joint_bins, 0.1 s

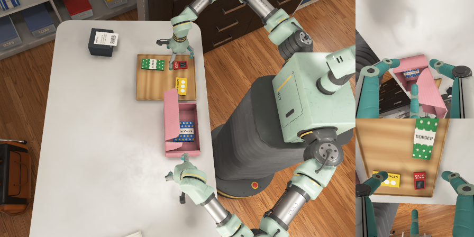R joints 107 57 -123 101 -108 82 -45, 482 -359 978, 1 0 -100, -47 -88 -1, 125, tips 0 -70 147, 61 35 147, -61 35 147. L joints 78 51 -74 105 -116 96 43, 499 205 1028, 6 -33 -94, 94 33 -6, 72, tips 0 44 146, 38 -22 147, -39 -23 146. Torso joints 436. Base. Camera 605 391 2100, -9 -35 -93, -100 5 8

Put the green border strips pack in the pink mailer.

122 117 129 100 137 130 93 224 128 128 128 128 128 128 128 128 128 128 128 128 128 128 128 128 130 128 128 128 128 128 128 128 128 128 128 128 128 128
